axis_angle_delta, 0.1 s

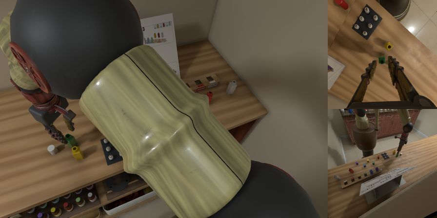R 262 577 106, -1 1 -100, -99 12 1, 38. Base. Camera 11 172 796, 55 14 -82, 33 -94 6

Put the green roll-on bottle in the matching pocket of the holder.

position: 0.2 0.2 -1.9; rotation: -0.20 0.12 0.97 0.4
base: 0.0 0.0 0.0
